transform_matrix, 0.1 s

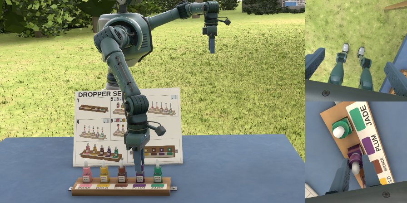R 165 -747 78, -1 -2 -100, -20 -98 3, 23. L 460 62 350, 0 0 -100, 0 -100 0, 110. Base. Camera 321 -1948 612, -8 96 -25, 100 7 -4
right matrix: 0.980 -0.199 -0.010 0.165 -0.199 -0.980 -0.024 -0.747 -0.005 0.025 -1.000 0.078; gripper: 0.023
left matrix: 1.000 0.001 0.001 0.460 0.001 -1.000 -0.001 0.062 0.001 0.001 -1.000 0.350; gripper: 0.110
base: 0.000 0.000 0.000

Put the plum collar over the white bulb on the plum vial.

right matrix: 0.824 -0.566 -0.006 0.167 -0.566 -0.824 -0.018 -0.747 0.005 0.018 -1.000 0.076; gripper: 0.033
left matrix: 1.000 0.001 0.000 0.461 0.001 -1.000 0.000 0.062 0.000 0.000 -1.000 0.350
